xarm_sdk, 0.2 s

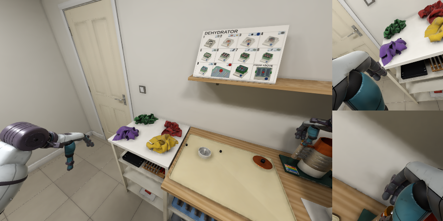R 823 -646 220, 3 -1 -100, 96 -26 3, 35, tips 20 29 154, 33 84 154, 9 84 155. L 418 551 212, 0 0 -100, -98 -18 0, 119, tips 21 14 152, 30 -130 154, 6 -130 154. Base. Camera 134 22 684, 86 22 -47, 25 -97 0
right.set_servo_cartesian([823.0, -646.2, 220.4, 178.2, 0.3, 74.8])
right.set_gripper_position(249)
right.move_thumb(20.1, 28.7, 153.5)
right.move_index(33.2, 83.7, 154.3)
right.move_middle(9.0, 84.3, 154.7)
left.set_servo_cartesian([417.6, 551.4, 211.7, -179.9, 0.3, -79.8])
left.set_gripper_position(850)
left.move_thumb(21.4, 13.5, 151.9)
left.move_index(29.9, -129.6, 153.6)
left.move_middle(5.8, -130.1, 154.5)
base.move(0.0, 0.0, 0.0)

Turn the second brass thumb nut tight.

right.set_servo_cartesian([809.7, -638.2, 220.4, 178.2, 0.2, 74.7])
right.set_gripper_position(217)
right.move_thumb(22.6, 33.9, 152.8)
right.move_index(33.8, 83.2, 154.6)
right.move_middle(9.0, 83.6, 154.7)
left.set_servo_cartesian([418.2, 551.4, 211.5, -179.9, 0.2, -79.8])
base.move(0.1, 0.0, 0.0)
